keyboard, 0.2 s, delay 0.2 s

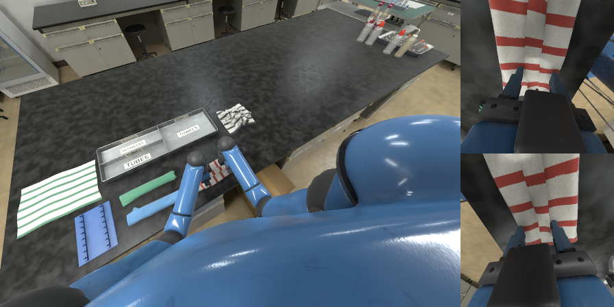R -18 788 387, 0 100 1, -51 -1 86, 56. L -138 788 311, 0 100 1, 51 1 -86, 56. Base. Head -21 59. Camera 1590, 0 86 51, 100 0 0

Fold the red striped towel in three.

R> d1 r1 s1 L> d1 r2 s2
